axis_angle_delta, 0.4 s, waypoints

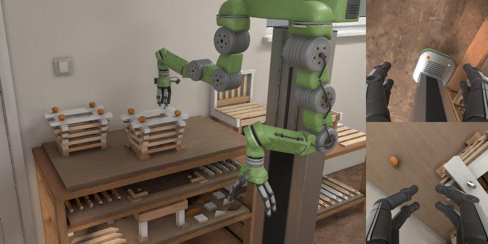R 139 -693 211, 0 1 -100, 68 73 0, 30, tips 18 -23 147, 18 23 147, -18 24 147, -18 -23 147. L 264 190 89, 0 0 -100, 35 -94 0, 126, tips 18 74 147, 18 -74 147, -18 -74 147, -18 74 147. Base. Camera 1039 1027 770, -48 -81 -33, -86 51 1

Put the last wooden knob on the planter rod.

right position: -4.9 -1.5 -2.9; rotation: 0.00 0.00 1.00 25.8; gripper: 3.0; index: 0.0 0.1 0.0; middle: 0.0 0.0 0.0; ring: 0.0 0.0 0.0
left position: 0.0 0.0 0.0
base: 0.0 0.0 0.0
